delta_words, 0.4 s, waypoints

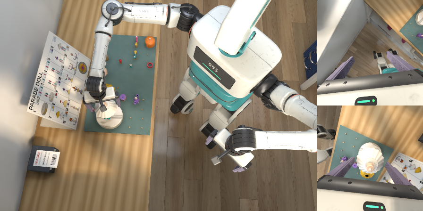R -232 1270 444, 0 100 0, -98 0 -20, 122. L 258 1033 172, 0 100 0, -69 0 73, 128. Base. Camera 1436, 2 94 33, 100 -2 0

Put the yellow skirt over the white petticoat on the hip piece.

R left 1 up 87 away 8 tipnear 4 cw 2 tipright 2 L right 0 B500500500
